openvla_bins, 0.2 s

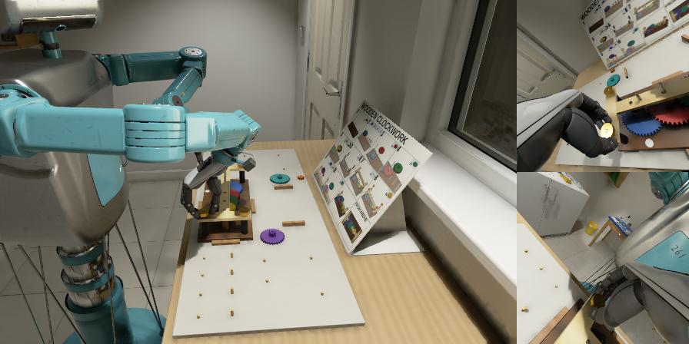R -134 94 857, 1 89 45, -98 11 -18, 22, tips 15 27 125, 24 64 126, 6 64 126. L -150 -28 1098, 1 89 45, -85 25 -47, 23, tips 15 -24 124, 24 -62 126, 6 -62 126. Base. Camera 564, -1 -89 -45

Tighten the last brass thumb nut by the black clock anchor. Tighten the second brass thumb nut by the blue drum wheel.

128 128 128 128 155 142 19 129 131 127 127 128 127 128 128 128 127 128 128 128 155 142 49 128 126 128 127 127 127 128 127 127 128 128 128
